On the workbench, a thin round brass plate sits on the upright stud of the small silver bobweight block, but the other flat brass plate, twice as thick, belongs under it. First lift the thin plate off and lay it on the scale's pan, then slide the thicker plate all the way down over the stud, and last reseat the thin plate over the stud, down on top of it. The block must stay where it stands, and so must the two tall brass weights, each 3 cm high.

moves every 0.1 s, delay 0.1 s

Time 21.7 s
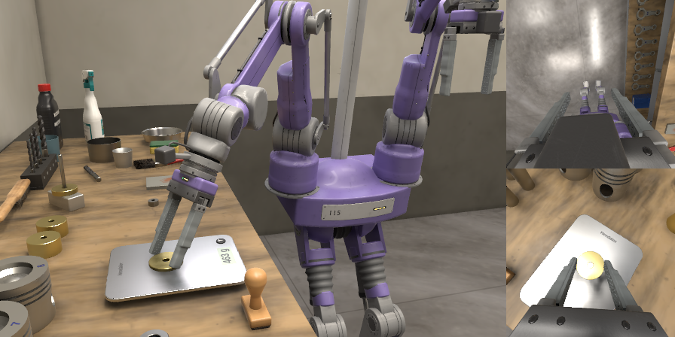C518 R462589408464587466432500573052e522494515 L600528451500600500403500476080e617488549

R487471513500503500500
R478472523500505500500
R470477531500508500500
R466483534500509500500
R465486535500509501500
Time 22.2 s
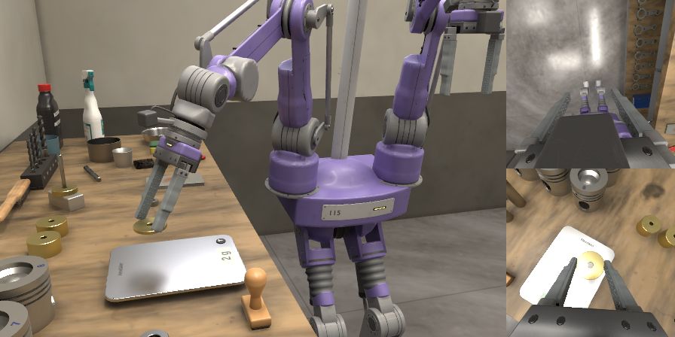C518 R452576417461587469439500579052e524490523 L600528451500600500403500476080e617488549

R465487536500509501500
R465487536500510500500
R465487536500510500500
R464488536500509501500
R465488536501509501500
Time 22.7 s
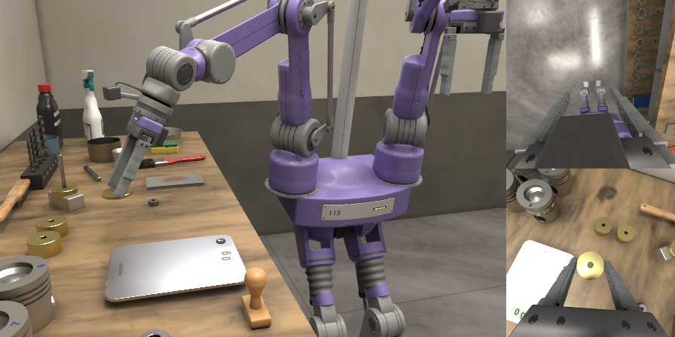C518 R433569437456587476454501589052e524488530 L600528451500600500403500476080e617488549

R465487536501509500500
R465487536500510500500
R465487536500510500500
R465487536500509501500
R465487536500509501500
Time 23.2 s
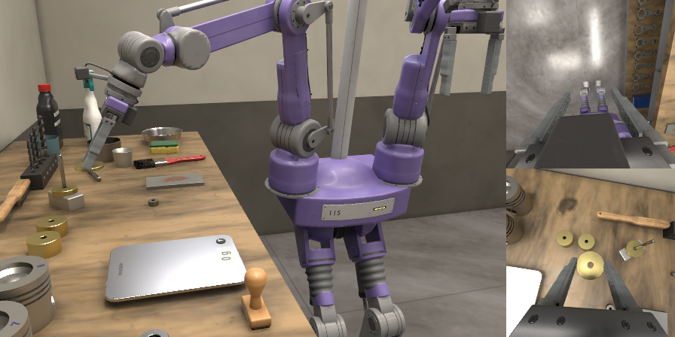C518 R414562457453587485470500595052e522487532 L600528451500600500403500476080e617488549

R465488536500509500500
R465489535501509500500
R468493533501509501500
R472499529500508501500
R480507521500506500500
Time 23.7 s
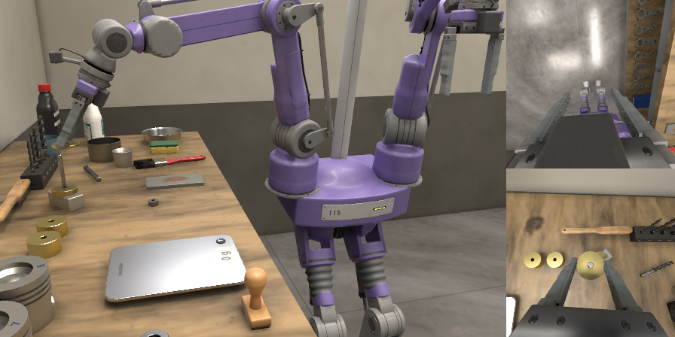C518 R395556477451587493487500599052e516488532 L599528451500600500403500476080e617488549

R487513513500503500500
R494513506
R499509502500501500500
R501504500
hold
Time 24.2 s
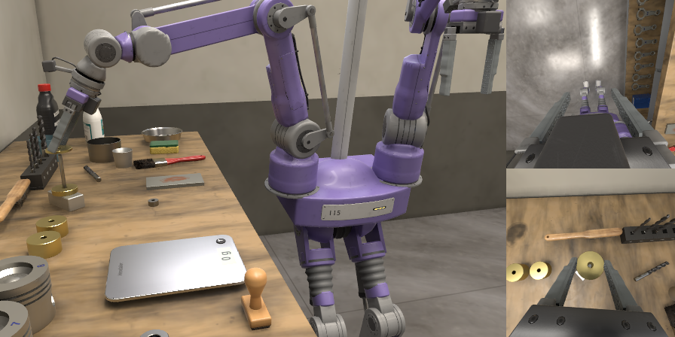C518 R388561484450587496493500600052e511489532 L599528451500600500403500476080e617488549

R500500500
hold
R500500500
R500501500
R500503500
R500505500
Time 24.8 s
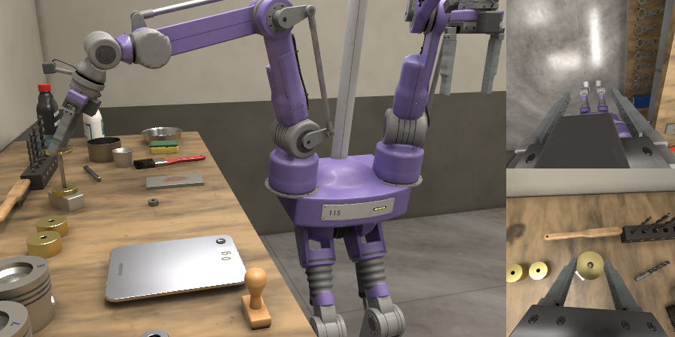C518 R388562484450587496493500600052e511490531 L600528451500600500403500476080e617488549

R500507500
R500510500
R500514500
R501520500
R501525500
